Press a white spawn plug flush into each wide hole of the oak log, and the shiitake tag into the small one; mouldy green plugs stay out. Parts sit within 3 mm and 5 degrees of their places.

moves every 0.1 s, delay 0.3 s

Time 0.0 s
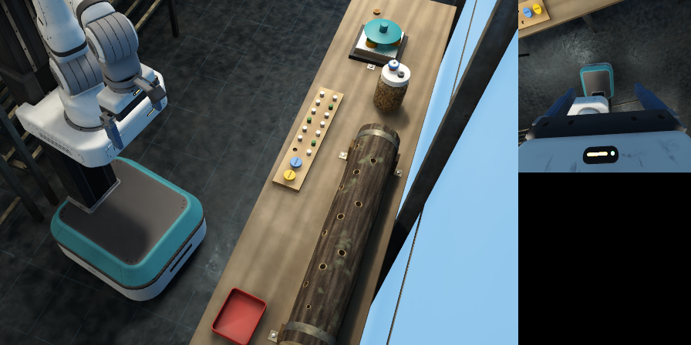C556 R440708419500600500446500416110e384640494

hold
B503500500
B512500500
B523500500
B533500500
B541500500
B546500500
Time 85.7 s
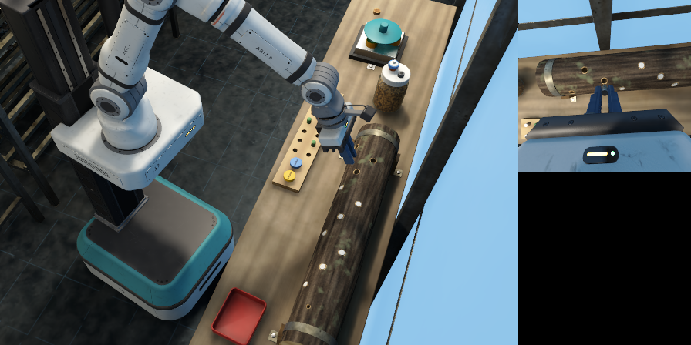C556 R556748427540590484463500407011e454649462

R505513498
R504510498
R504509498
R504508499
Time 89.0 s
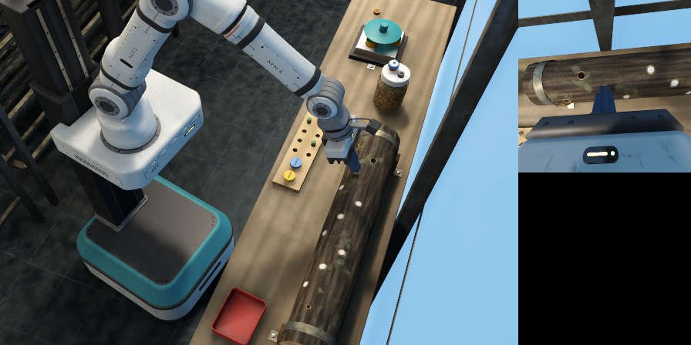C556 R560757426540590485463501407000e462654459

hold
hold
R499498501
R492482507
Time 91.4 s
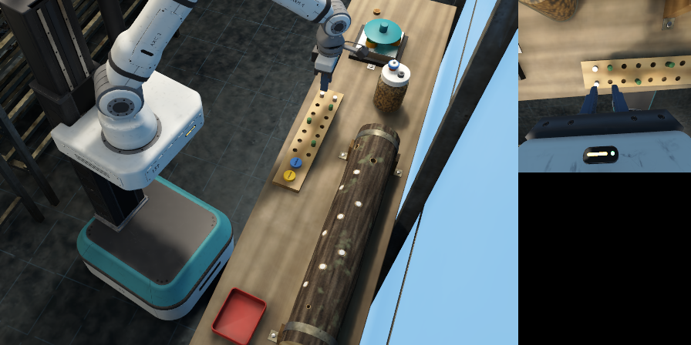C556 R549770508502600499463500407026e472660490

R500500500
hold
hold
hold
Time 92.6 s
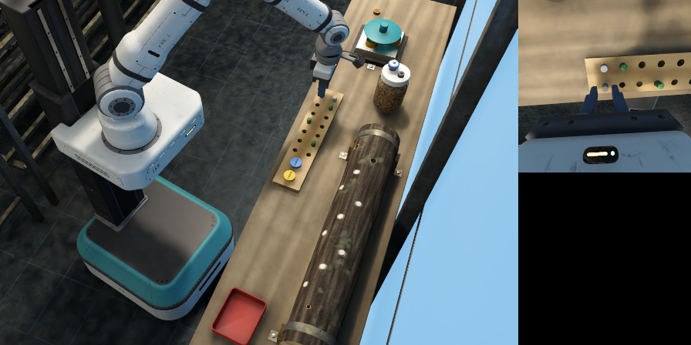C556 R549783513500600500463500407026e478665493

R500500500
R500500500500500500474
hold
hold
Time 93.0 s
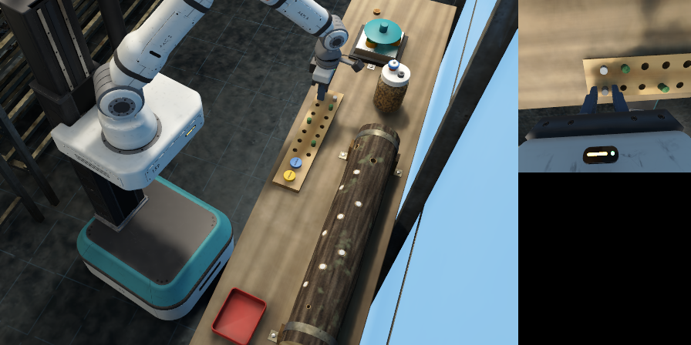C556 R549786513501600500463500407026e479666493

hold
hold
hold
hold
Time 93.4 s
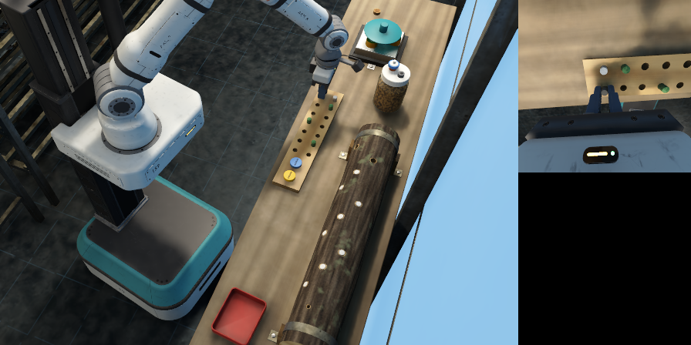C556 R549786513500600500463500407012e479666493

hold
R501486497
R502473493
R504461483
R507459474501500501500
R511461465501500502500
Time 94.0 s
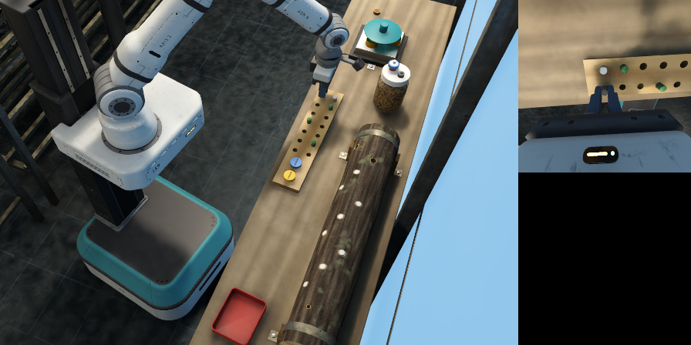C556 R549782512501600500463500407011e479666493

R513465459
R514470455500500502500
R514473452500500502500
R515477451500500503500
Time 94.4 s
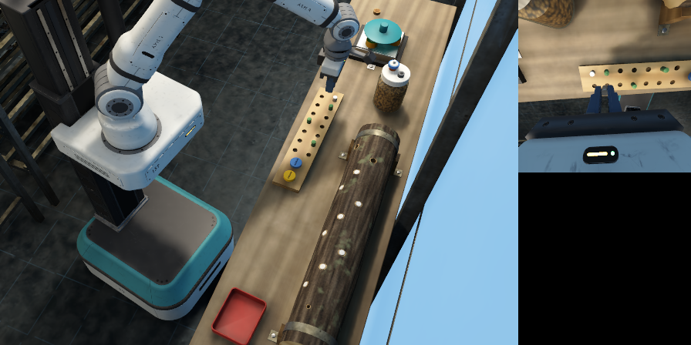C556 R552766501499600501463501407011e473660487

R516479450501500502500
R516481450501500502500
R516481449500500502500
R516481450500500502500
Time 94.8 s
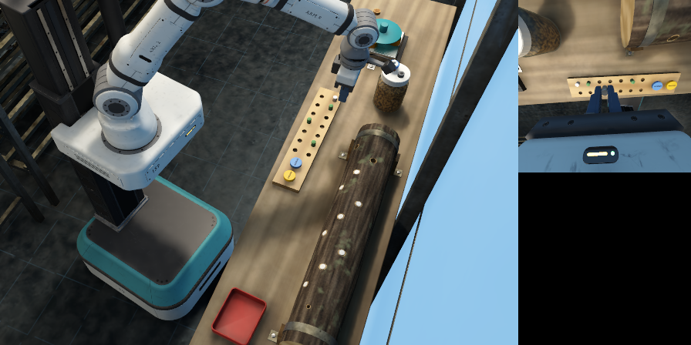C556 R558756481496600502463501407011e474660478

R516482450500500502500
R515482449501500502500
R516483449
R515487452500500501500
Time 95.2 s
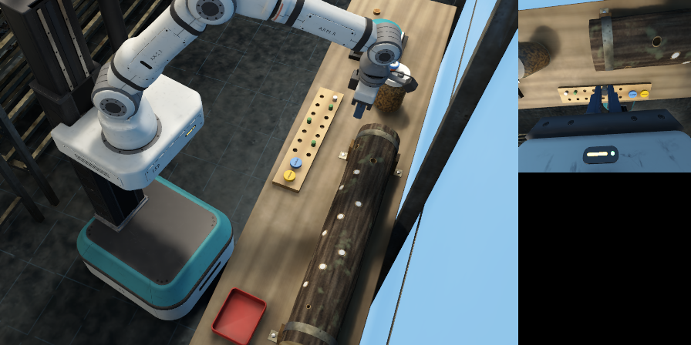C556 R565748460493600503463501407011e478664469

R513494457500500501500
R509504468
R505511479
R501510490
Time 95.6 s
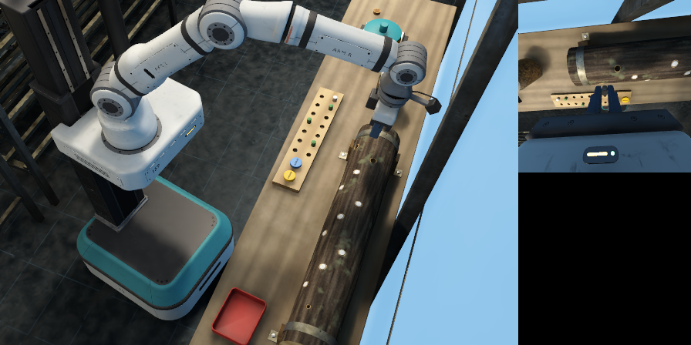C556 R571742440491600504463501407011e485671460

hold
hold
hold
R499507501500500501500
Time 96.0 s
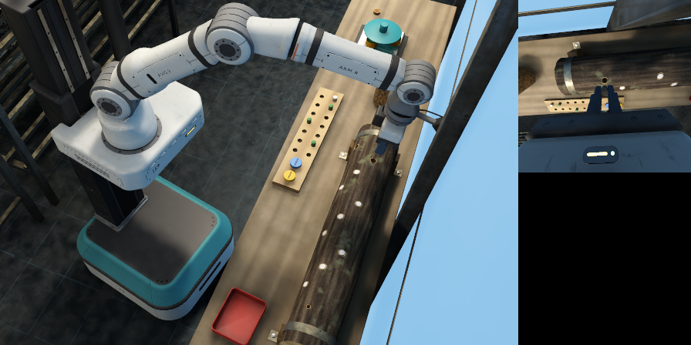C556 R573745432491599505463501407011e488677454

R499513502
R498518502
R498517501
R498515501
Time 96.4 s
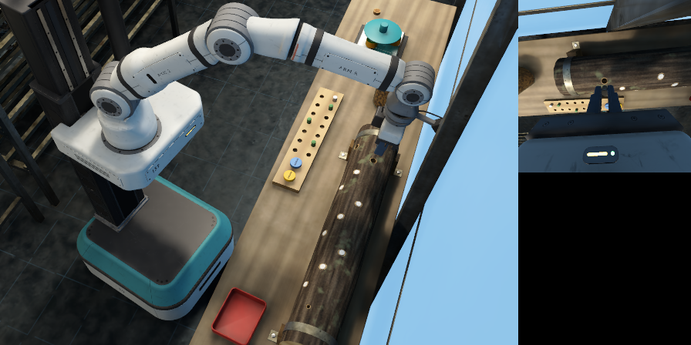C556 R572747432490599504463501407011e489677454

R499514501
R499512501
R499511500
R499509500
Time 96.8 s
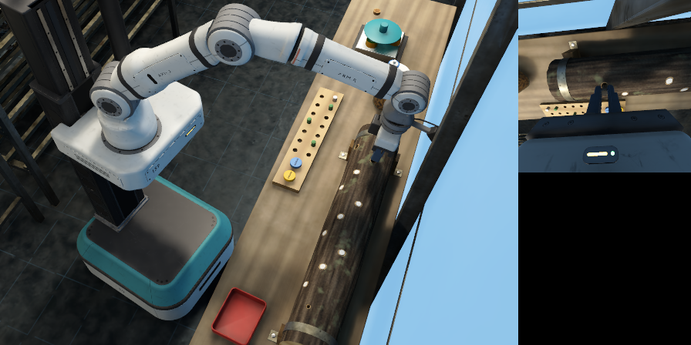C556 R572753433490599504463500407011e489677455

R499509501
R499509501
hold
hold
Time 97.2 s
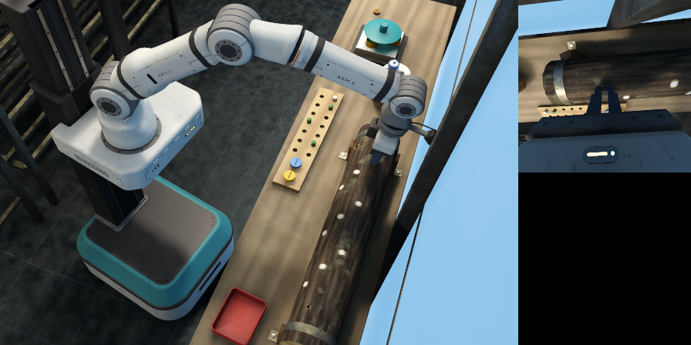C556 R572756433491599504463500407011e489678454

hold
R500503501500500500510
R500501501500500500507
R500498500
R500496500
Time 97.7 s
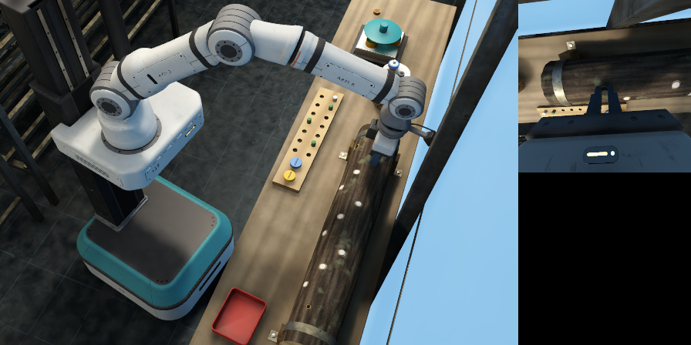C556 R572757433491599504463500407011e489678455

R501491500
R501489500
R500492500
hold
